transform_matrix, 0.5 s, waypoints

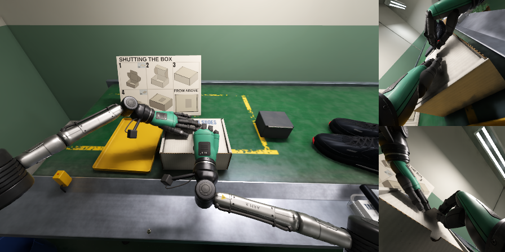R 531 -25 126, 85 -9 -52, 52 4 85, 0, tips 16 42 123, 21 53 125, 5 52 125, -12 49 120, -28 50 110. L 587 79 57, 18 -23 -96, -7 97 -24, 32, tips 56 -104 74, 27 -146 94, 4 -156 99, -18 -144 99, -40 -123 85. Base. Head 2 35. Camera 137 3 513, 75 3 -66, 3 -100 0
right matrix: 0.056 0.521 0.852 0.531 0.995 0.044 -0.092 -0.025 -0.085 0.853 -0.516 0.126; gripper: 0.000; thumb: 0.016 0.042 0.123; index: 0.021 0.053 0.125; middle: 0.005 0.052 0.125; ring: -0.012 0.049 0.120; little: -0.028 0.050 0.110
left matrix: -0.981 -0.074 0.181 0.587 -0.115 0.967 -0.228 0.079 -0.158 -0.245 -0.957 0.057; gripper: 0.032; thumb: 0.056 -0.104 0.074; index: 0.027 -0.146 0.094; middle: 0.004 -0.156 0.099; ring: -0.018 -0.144 0.099; little: -0.040 -0.123 0.085
base: 0.000 0.000 0.000
head: 0.035 0.611

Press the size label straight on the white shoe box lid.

right matrix: 0.056 0.521 0.852 0.534 0.995 0.044 -0.092 -0.025 -0.085 0.852 -0.516 0.131; thumb: 0.016 0.040 0.124; index: 0.021 0.054 0.125; middle: 0.005 0.054 0.125; ring: -0.012 0.051 0.120; little: -0.028 0.052 0.110
left matrix: -0.982 -0.074 0.174 0.586 -0.109 0.973 -0.202 0.080 -0.154 -0.217 -0.964 0.049; gripper: 0.017; thumb: 0.055 -0.104 0.075; index: 0.028 -0.141 0.100; middle: 0.005 -0.149 0.106; ring: -0.017 -0.144 0.098; little: -0.040 -0.122 0.085
